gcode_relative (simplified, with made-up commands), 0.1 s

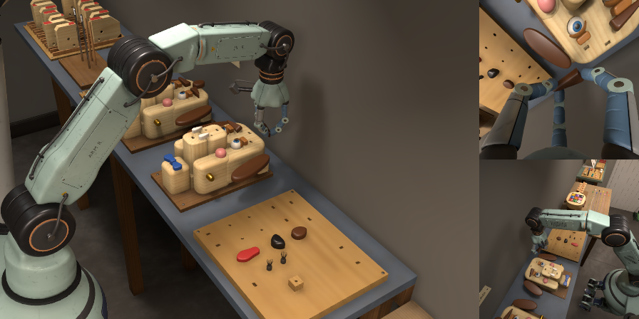R 566 120 168, 0 0 -100, 88 47 0, 29, tips 0 -11 146, 40 23 146, -8 5 146. Base. Camera -16 -933 957, 35 73 -59, 91 -42 2

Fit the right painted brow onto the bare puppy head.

G91 G1 X-3.1 Y17.0 Z-1.9 A0.0 B0.0 C0.0 S13.7
